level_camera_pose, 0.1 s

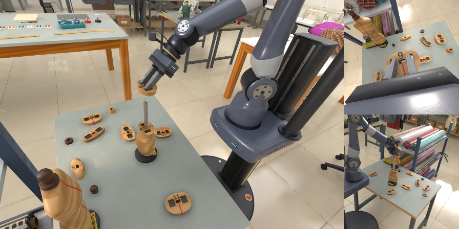R -64 326 542, -58 75 -33, -50 -1 87, 27. Base. Camera 1448, 6 65 76, 100 -9 0
R484582386442575467450499587027 B500500500

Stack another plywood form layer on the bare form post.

R484586380441575469453500588000
